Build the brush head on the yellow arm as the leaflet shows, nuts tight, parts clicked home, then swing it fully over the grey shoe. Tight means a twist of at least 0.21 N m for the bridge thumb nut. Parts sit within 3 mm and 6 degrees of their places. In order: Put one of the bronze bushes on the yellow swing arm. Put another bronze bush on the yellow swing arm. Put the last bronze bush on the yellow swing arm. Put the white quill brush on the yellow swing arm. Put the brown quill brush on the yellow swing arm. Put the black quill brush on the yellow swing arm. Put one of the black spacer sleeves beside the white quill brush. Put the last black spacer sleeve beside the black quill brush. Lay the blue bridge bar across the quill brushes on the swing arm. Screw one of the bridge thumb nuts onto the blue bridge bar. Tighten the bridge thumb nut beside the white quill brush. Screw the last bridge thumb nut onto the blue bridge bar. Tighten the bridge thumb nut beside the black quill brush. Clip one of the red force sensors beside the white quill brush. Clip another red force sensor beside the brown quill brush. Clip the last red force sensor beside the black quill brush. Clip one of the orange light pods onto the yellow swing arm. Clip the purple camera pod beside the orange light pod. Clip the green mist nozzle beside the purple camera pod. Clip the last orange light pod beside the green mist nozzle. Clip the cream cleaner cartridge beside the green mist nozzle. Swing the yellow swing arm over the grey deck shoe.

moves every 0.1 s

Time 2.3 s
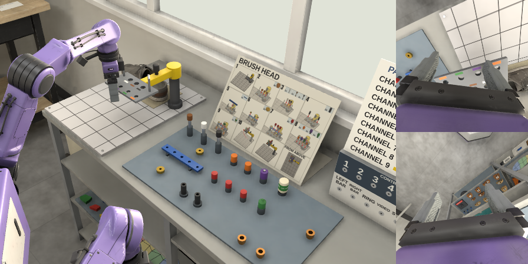C537 R462713382500600500476500597094e430662305 L426703568500600500476500597094e393642491

hold
R500498500 L500498500
R500494500e500494500 L500494500e500494500
R500487500e500487500 L500487500e500487500
R500480500e500479500 L500480500e500479500
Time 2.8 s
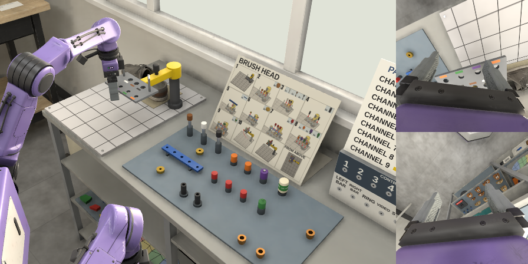C537 R462711382500600500476500597094e430660305 L426701568500600500476500597094e393640491

R500473500e499475500 L500473500e499475500
R500469500e498472501 L500469500e499474500
R500470500e499473500 L500470500e499474500
R499472500e499473500 L499472500e499474500
